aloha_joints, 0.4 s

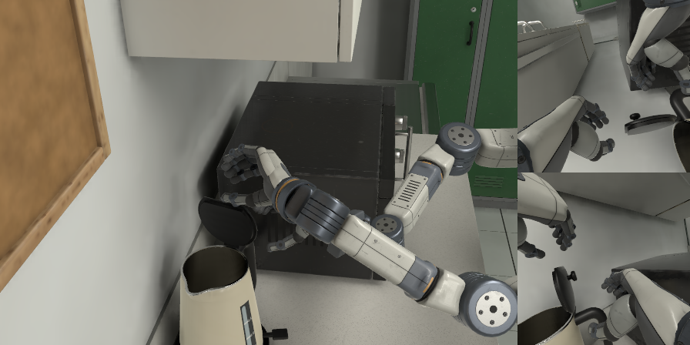R joints 95 -8 -109 60 -165 83 -29, 666 60 232, 88 18 -45, 42 -75 51, 66, tips 15 6 124, 21 87 125, 4 87 125, -12 88 122, -28 90 109. L joints 82 21 -28 46 91 -55 -103, 708 127 357, 90 -19 -38, 6 94 -34, 27, tips 15 -26 125, 21 -68 125, 4 -68 125, -12 -69 122, -28 -70 109. Torso joints 609. Camera 478 991 915, 18 -84 -51, -98 -19 -4
[1.439, 0.367, -0.486, 0.809, 1.583, -0.958, -1.804, 0.28, 0.015, -0.026, 0.125, 0.021, -0.068, 0.125, 0.004, -0.068, 0.125, -0.012, -0.069, 0.122, -0.028, -0.070, 0.109, 1.651, -0.139, -1.898, 1.044, -2.880, 1.442, -0.501, 0.69, 0.015, 0.006, 0.124, 0.021, 0.087, 0.125, 0.004, 0.087, 0.125, -0.012, 0.088, 0.122, -0.028, 0.090, 0.109, 0.609]

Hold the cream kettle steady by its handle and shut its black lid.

[1.438, 0.367, -0.486, 0.808, 1.582, -0.957, -1.803, 0.28, 0.015, -0.025, 0.125, 0.021, -0.067, 0.125, 0.004, -0.068, 0.125, -0.012, -0.069, 0.122, -0.028, -0.070, 0.109, 1.619, -0.169, -1.936, 0.950, -2.881, 1.378, -0.480, 0.56, 0.015, 0.013, 0.124, 0.021, 0.081, 0.125, 0.004, 0.081, 0.125, -0.012, 0.082, 0.122, -0.027, 0.083, 0.109, 0.609]
